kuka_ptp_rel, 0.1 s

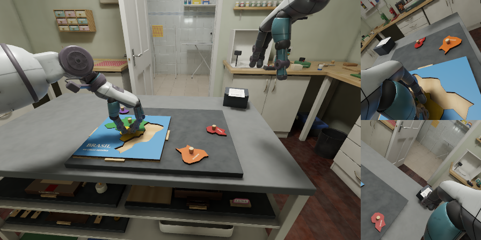R joints 137 56 -65 109 -103 97 -131, 724 -261 278, 0 0 -100, 100 0 0, 119, tips 21 -14 152, 30 130 154, 6 130 155. L joints 133 51 -90 96 111 -64 -29, 774 160 59, -1 3 -100, -32 95 3, 9, tips 23 -45 153, 31 -74 152, 5 -74 150. Torso joints 279. Camera 269 -4 374, 87 -4 -49, -4 -100 0

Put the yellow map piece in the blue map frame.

L: PTP_REL {A1 0.23, A2 -0.05, A3 0.25, A4 -0.11, A5 0.14, A6 -0.40, A7 0.11}
L: GRIP(34.7)
L: SET_thumb({thumb_x -0.1, thumb_y 2.0, thumb_z 1.0})
L: SET_index({index_x 0.0, index_y -1.5, index_z 0.9})
L: SET_middle({middle_x 0.0, middle_y -2.5, middle_z 0.9})
